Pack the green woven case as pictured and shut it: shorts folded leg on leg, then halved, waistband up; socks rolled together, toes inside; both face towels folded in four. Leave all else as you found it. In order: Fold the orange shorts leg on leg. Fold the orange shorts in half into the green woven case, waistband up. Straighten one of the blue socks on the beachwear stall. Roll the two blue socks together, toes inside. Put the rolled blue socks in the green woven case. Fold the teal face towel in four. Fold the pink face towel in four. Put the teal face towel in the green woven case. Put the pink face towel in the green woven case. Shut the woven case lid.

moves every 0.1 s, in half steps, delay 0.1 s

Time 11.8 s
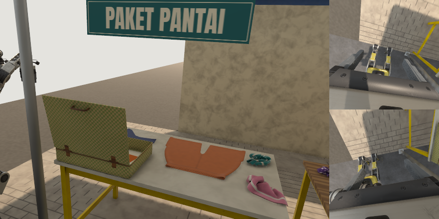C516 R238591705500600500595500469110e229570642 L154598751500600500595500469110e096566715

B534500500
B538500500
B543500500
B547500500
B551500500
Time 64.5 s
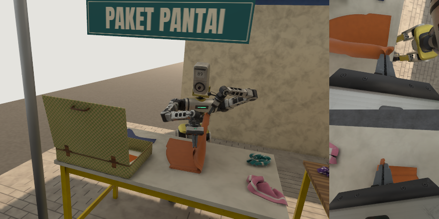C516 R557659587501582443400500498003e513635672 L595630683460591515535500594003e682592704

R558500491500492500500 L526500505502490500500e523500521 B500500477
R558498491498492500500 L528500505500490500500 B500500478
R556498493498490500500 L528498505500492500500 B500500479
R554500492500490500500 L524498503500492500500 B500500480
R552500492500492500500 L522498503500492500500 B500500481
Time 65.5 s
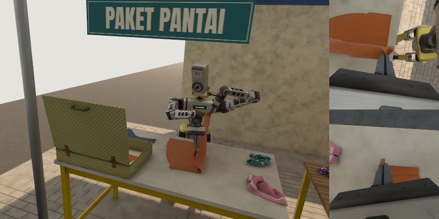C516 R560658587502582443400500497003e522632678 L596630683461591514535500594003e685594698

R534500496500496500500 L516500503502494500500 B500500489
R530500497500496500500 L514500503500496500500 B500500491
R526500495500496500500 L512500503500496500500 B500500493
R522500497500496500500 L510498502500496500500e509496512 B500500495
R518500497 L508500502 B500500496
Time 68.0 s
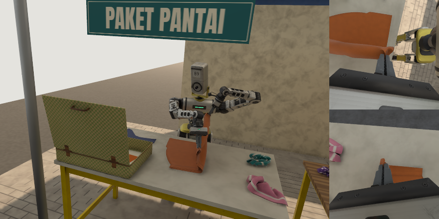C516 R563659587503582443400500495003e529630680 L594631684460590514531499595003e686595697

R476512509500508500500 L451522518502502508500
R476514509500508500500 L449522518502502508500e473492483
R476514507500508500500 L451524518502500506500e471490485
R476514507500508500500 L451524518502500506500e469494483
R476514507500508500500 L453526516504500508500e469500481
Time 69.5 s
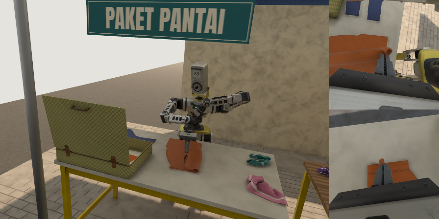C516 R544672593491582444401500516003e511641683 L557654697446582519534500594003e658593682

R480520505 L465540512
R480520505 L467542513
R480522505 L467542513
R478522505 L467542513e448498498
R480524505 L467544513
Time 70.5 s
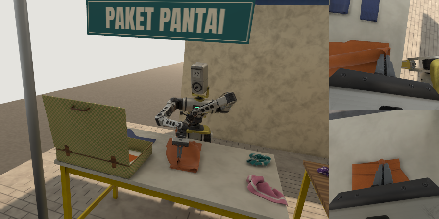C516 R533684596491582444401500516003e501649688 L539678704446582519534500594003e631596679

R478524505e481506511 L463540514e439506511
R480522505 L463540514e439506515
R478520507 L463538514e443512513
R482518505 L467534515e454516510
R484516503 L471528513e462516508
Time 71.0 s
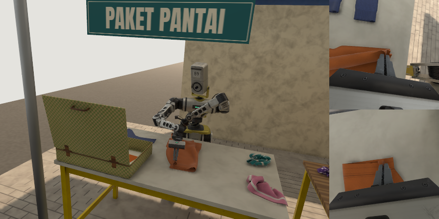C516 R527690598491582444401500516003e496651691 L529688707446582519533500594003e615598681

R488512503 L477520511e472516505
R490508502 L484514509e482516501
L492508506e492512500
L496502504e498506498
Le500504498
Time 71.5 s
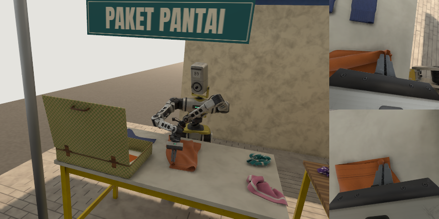C516 R525693599491582444401500516003e494653693 L525693708446582519533500594003e608602683

hold
hold
R498502500 L498504504e500510494
R494506502 L494510504e498518492
R492510502498500500500 L492512506e496522492
R492510502 L492512504502500500500e496520494
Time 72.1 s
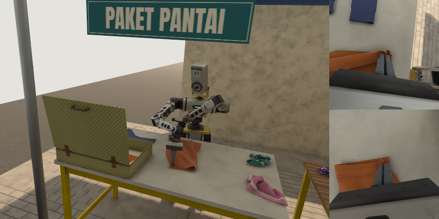C516 R524693600491582444401500516003e493653693 L524694708446582519533500594003e608603682

R494506502498502500500 Le498514496
R498502500
L500500502
hold
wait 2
R500498498500500500512 L500500504500500500512e502506496
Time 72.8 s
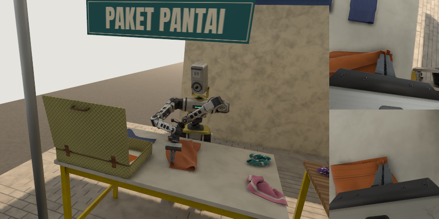C516 R523695600490582443401500517003e492654694 L523695709446582519533500594003e607606682

R498498500500500500527 L498498504500502500527e504512492
R498496500 Le506514490
R498498502500500500515 L496498498500500500515e508514490
R498498502 L496498500e506514492
R498498502 Le504512494
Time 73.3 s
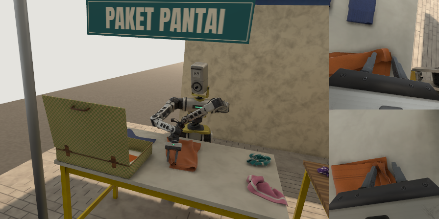C516 R522694601490582443401500517045e492653694 L523695709446582520534500594045e608608680

hold
R500498500
hold
hold
R502484502500500500504 L500482500500500500504
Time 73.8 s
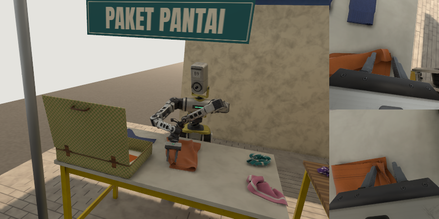C516 R522694601491582443401500517045e491653695 L522695709446582520534500594045e609610679

R506464504500500500513 L500462498498500500513
R508442506 L504442498
R508434510502500500504 L506432496500498500504
R505438516506500498500 L508436492502492496500
R505448520512502497504 L512446491502486490503
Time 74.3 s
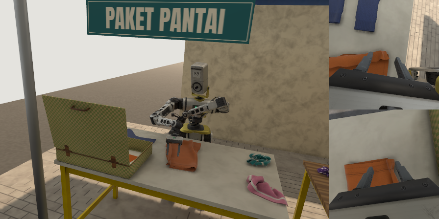C516 R523681603491582444401500516062e491649694 L523682709446582518532500595062e614605679

R503452524516504497500 L517452487503480486500e511454519
R503456526520504497503 L521454485503476484503e511452521
R503458530520504495500 L527456481503474482500
R501458532520504495503 L533458477503474482503
R498460534520504495500 L537458474501474482500
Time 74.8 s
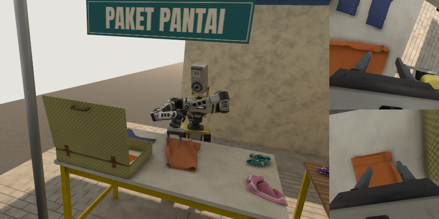C516 R524669610493590458402501520072e492642691 L529669704455589510512495599071e618594682

R496460536520506495503 L543460472501476484504
R494462540520506495500e500470496 L549462468503476484500
R494464542520504495503e494470502 L554464464503474482500
R490466546520504495500e490468504 L558466463503474482500
R490468548520504495503e488468507 L562468461503476482506e522486507
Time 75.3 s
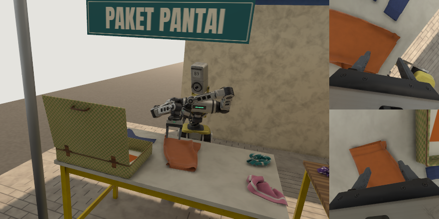C516 R523658620496597476403502524078e492634691 L542658696468595502487493599075e627586685

R490472550520504495500e486466509 L568472457503476482500e544482510
R488474551520504495503e481468513 L572474453503474484503e547482512
R485476555520506495500e477468517 L578476451503474482500e550486510
R483480557520506495503e475466521 L582480450503476482503e548490508
R481484559522504495500e471466525 L587484446503476482500e550494508
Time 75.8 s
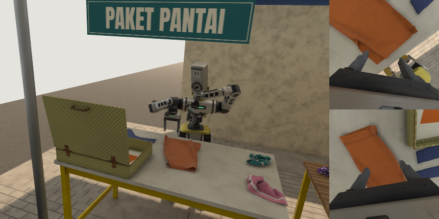C516 R520651635500600494404502529087e487626694 L561651684483599500463494593087e640582688

R481486561520504495500e471468529 L587488446503476482500e548496508
R483490557518504497500e473474529 L580490450501478484500
R484494549516504497503e477482525 L570494455501480486503
R486496537512502497500e481488521 L556498464500486490500
R491498528508502498500e487492513 L539500474500490492500
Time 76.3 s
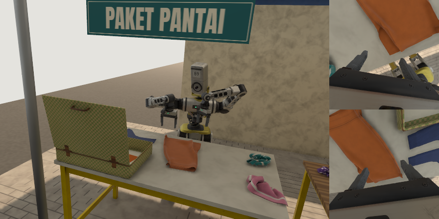C516 R515648649504599510405500533090e479619701 L582648670497600500445499583090e652581690

R495500516e492496510 L521500487
L506500496500498498500
hold
hold
hold
L490510506500496500497
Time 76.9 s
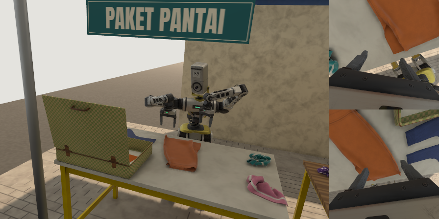C516 R514648652504599513406500533090e477617704 L586648668500600500442500581090e654581690

L477524513500490500500
L465538520500486500493
L459548524500482500487
L457554524500480500500
L459556522500478500494e448504494
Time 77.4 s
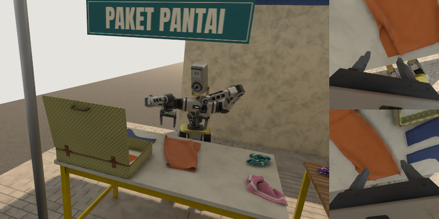C516 R514648652504599513406500533090e477617704 L578657673500600500433500574074e647581688

L465558520500478500500e450506496
L467558519500480500493e452510494
L471558515500480502500e456512492
L475560513500480502494e458514492
L481562511500478500500e460516492
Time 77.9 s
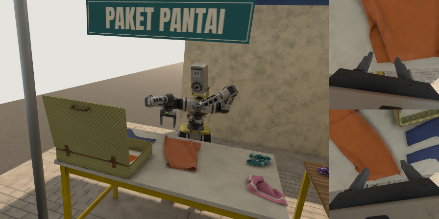C516 R514648652504599513406500533090e477618704 L569673677500600500419500559055e634584687

L486562507500480500500e460520492
L490562504500488500500e466524490
L492564504e468526489
L494558502e472526489
L496550502
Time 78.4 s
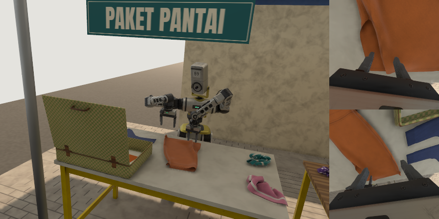C516 R514648652504599513406500533090e477618704 L566690679500600500413500549055e623590684

L500538500
L500528502e494520490
L500514500
hold
hold
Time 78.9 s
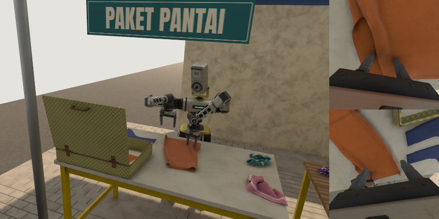C516 R514648652504599513406500533090e477618704 L566698679500600500413500550055e620595681

hold
hold
L500500500500500500472
hold
hold
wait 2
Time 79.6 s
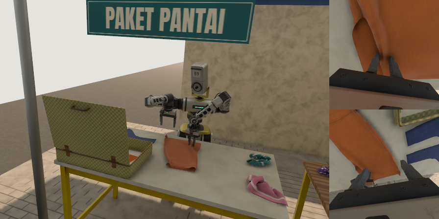C516 R514648652504599513406500533090e477618704 L566698679500600500413500550027e620595681

hold
L500500500500500500490
L500500500500500500490
L500500500500500500491
L500500500500500500491
L500500500500500500495
hold
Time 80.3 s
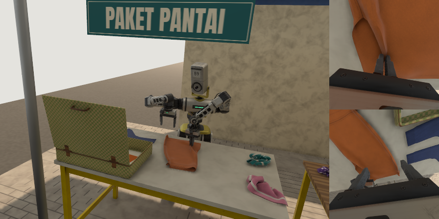C516 R514648652504599513406500533090e477618704 L566698679500600500413500550006e620595681

hold
hold
hold
hold
L502492498
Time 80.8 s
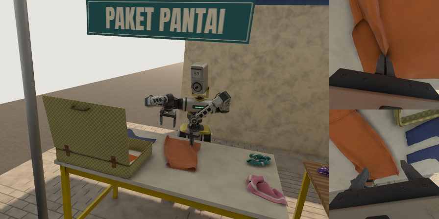C516 R514648652504599513406500533090e477618704 L566698679500600500413500550002e620595681

L506482498
L512474497
L514472495
L516476493
L516486495498498496500
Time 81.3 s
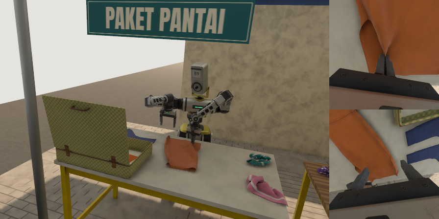C516 R514648652504599513406500533090e477618704 L568692678500600500413500550002e624593682

L520494493494498490500
L522500493491500484500
L522502493489500481500
L522504493489500481500
L520506495491500482500e482504503
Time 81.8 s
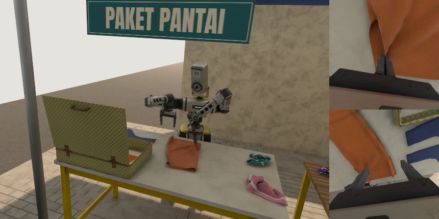C516 R514648652504599513406500533090e477618704 L574691677512599493413514548002e622590684

L518508495493500484500e488512495
L514510497494500490500e492512494
L510508498496500492500e494510496
Le496506498
hold
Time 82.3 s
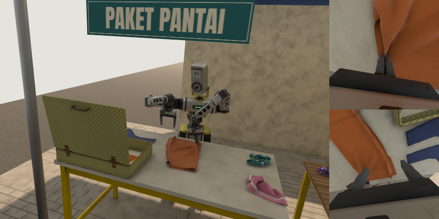C516 R514648652504599513406500533090e477618704 L578693676523597488416526547002e619592684

L500500500
hold
L500502500
L498508500
L498512502498500500500e500514490
L496516502e503520486
L496514502e501520488
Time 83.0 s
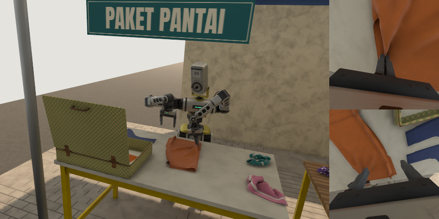C516 R514648652504599513406500533090e477617704 L577695676523597487416526547002e619593683

L498508502
hold
hold
L500500500500500500518
L498500500500500500538
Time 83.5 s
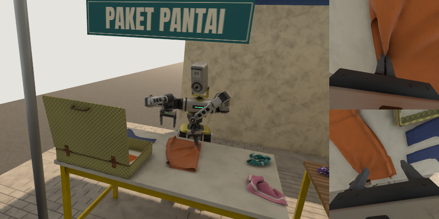C516 R514648652504599513406500533090e477618704 L577696676523597487416526547002e619596681

L498498500
L500498500502502500500
hold
hold
hold
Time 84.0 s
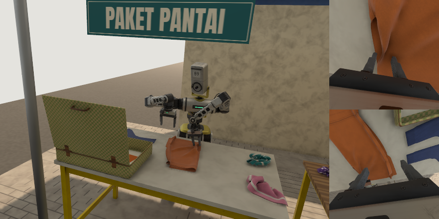C516 R514648652504599513406500533090e477618704 L577696676522597488416526548040e619596681

L500484500500500500506
L500466500498498500518
L500448500
L500436500500500500509
L500434496504506504500
L500436494508510508508e544474508
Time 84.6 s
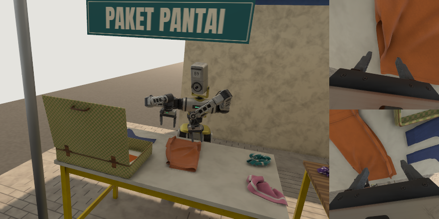C516 R514648652504599513406500533090e477618704 L577686676522597487416526547067e623591683

L503438486508512510500
L503438478508514510508
L507442470510514510500
L510444464510514510508
L512444458508514510500
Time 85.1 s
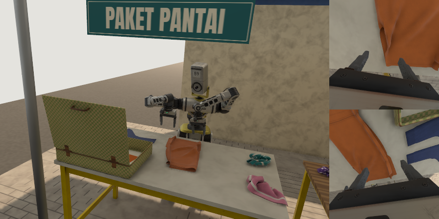C516 R514648652504599513406500533090e477618704 L578669671512599492420514558083e637587684

L514446453508514510506e542504500
L514454455508512510500e534504500
L514462459506510508500
L512472466504506506500
L507480474504504504500
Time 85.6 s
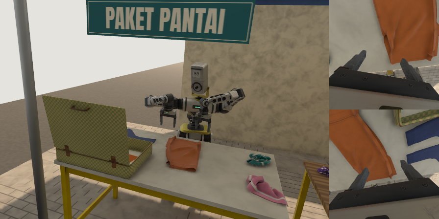C516 R514648652504599513406500533090e477617704 L581656660502600498427503568097e648588683

L503490486
L500498496500502500503
hold
hold
hold
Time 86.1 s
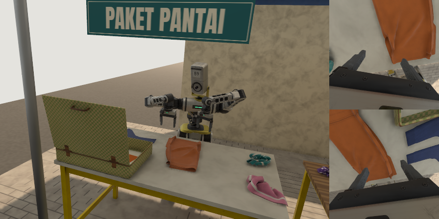C516 R514648652504599513406500533090e477618704 L582653656500600500429500570100e649589682

hold
R502500500500492498500 L498500496500504500500
R506500498500484498500e504490498 L494500490500510500497
R510502498498474498500e504484500 L489502483500516500500
R510504498496468498497e502480504 L487504479500520500500
R510508500496466498500e502480504 L487506479500520500500
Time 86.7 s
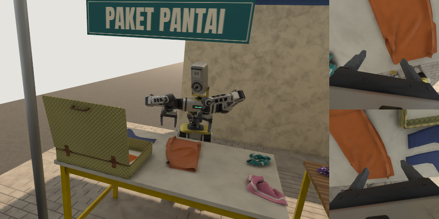C516 R516649652504599512402501519089e478616704 L580653654500600500435500576097e647591681

R510508500498464498500e502484504 L487508479500522500495
R510510498498464500500e506486498 L487510481500522500500
R510514498496464498500e502488502 L487512481500522500500
R510516498496464498500e500496502 L489514481500522500500
R508518500498466498497 L489514483500522500497
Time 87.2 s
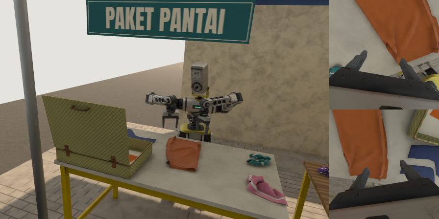C516 R518652652501599510401503485087e478612704 L577656648500600500452500588092e643595679

R508520498498466498500 L489516483498520500500
R508522498496464498500 L489518483498522500500
R508524500496464498500 L491520486500522500500
R508526500498466498497 L493520486500522500495
R506526498498466498500 L493524488500522500500
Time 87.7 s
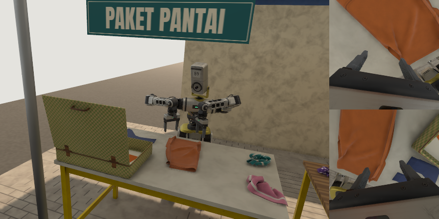C516 R521658652500600508411504454081e478614704 L574661644500600500471500596084e639599676

R506528498496464498500 L492524490500522500500
R506530498496464498500 L492526490500522500500
R506530498496464500500e496508500 L492526490500520500496e490514496
R504532500498466498500e496508502 L494528490500520500500e490512496
R504534500498466498497 L494530492500522500500
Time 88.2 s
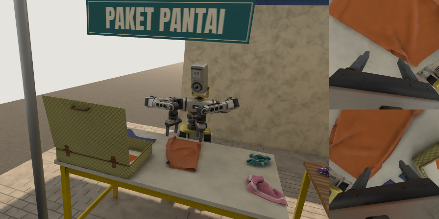C516 R522665651499600505432503427081e477618704 L572667641500600500491500600080e636604674

R504536498496464498500 L496532494500522500500
R504536498496464498500 L496532494500522500497
R502536500496466498500 L496532496498522500500
R502538500498466498497 L498532496498522500500
R502538500498466498500 L500534498500522500500
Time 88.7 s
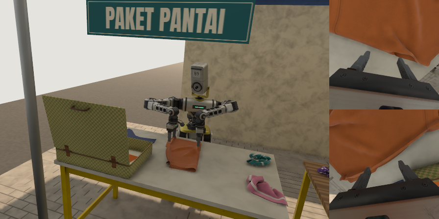C516 R523675651500600502459502409075e476623704 L571676640500600500512500599077e634610672

R502540500496468500500 L500536498500520500500
R500548500498480500500 L500544500e496518496
R500554500 L500552500500504500497e494520496
R500556500 L500556500
R500552500 L500552500
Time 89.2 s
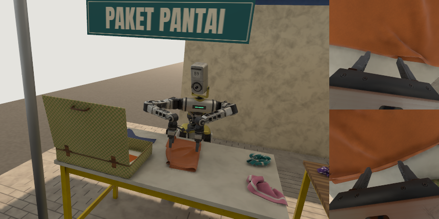C516 R523688651500600501477501403075e475628704 L571688639500600500523500597074e634615671

R500540500e502512498 L500542502
R500528500e502502498 L498530500
R500514500e500502498 L500516500
hold
R500500500
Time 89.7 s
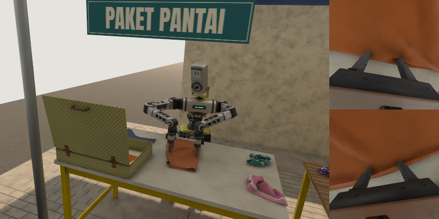C516 R523696651500600501477501403075e475631704 L571696639500600500523500597074e633621670

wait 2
R500502500 L500502500
R500506500 L500506500
R500508500 L500508500
R500508500 L500506500
R500508500 L500506500
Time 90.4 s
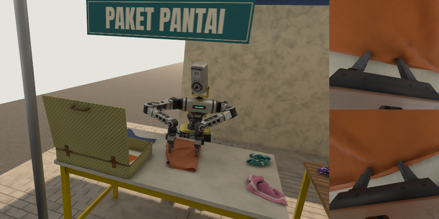C516 R523697651500600501476501403075e475632704 L571697639500600500523500597075e633621670

R500508500
R500506500
R500506500 L500504500
R500506500
R500506500 L500504500
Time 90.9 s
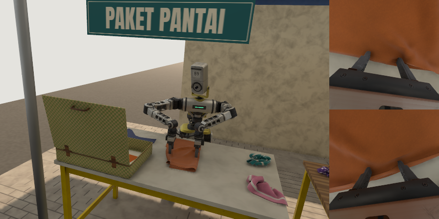C516 R523699651500600501476501403075e475633704 L571698640500600500523500597074e633622670

R500506500 L500504500
R500506500
R500506500 L500504498
hold
R500508500 L500504500
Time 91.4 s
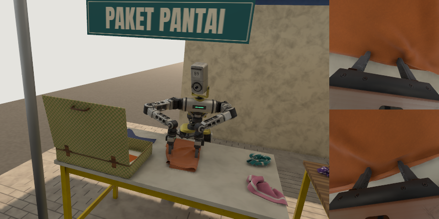C516 R523700651500600500476500403075e475633704 L571699639500600500523500597074e633622670

L500504500
L500506498
R500508500500500500490 L500506498500500500490
R500508500500500500490 L498506500500500500490
R500508500502500500496 L498506500500500500495
hold
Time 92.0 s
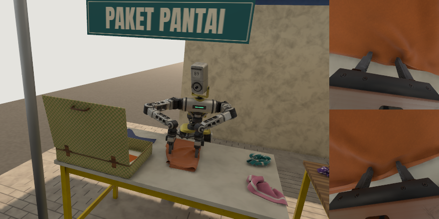C516 R523700651500600500476500403062e475633704 L571699640500600500523500597064e633623670

L500506498
hold
R500508502500498500490 L500506498500500500490
L500508498500498500490
R498508502502500500497 L500508498498498500497
L500506498
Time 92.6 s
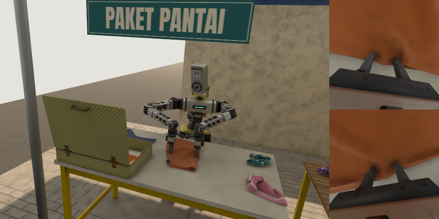C516 R524700651500600500477500403052e475633704 L571699640501600501523499597052e632623670

hold
L500506498500500502500
R500508502502500500490 L500508498500500502490
R500508502502500500490 L500506498500500500490
R498508500500500500497 L500506498500500500497
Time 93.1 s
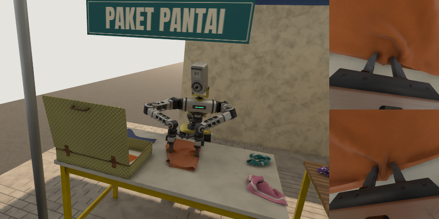C516 R524700651500600500477500403040e476633703 L571699640500600500523500597040e633623670

hold
R498508502502500500490 L500508500498500500490
R500508502502500500490 L500508500498500500490
R500508502502500500496 L500506498500500500496
hold
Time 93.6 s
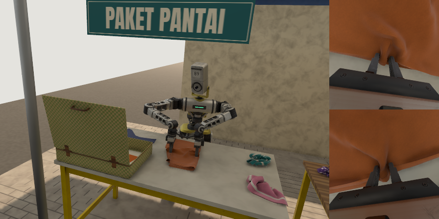C516 R524699651500600500477500403028e476633704 L571699640500600500523500597028e633623670

R498510502502500500490 L500508498500500500490
R498510502502500500490 L500506498500500500490
R498510502502500500495 L502508498500500500496
hold
hold
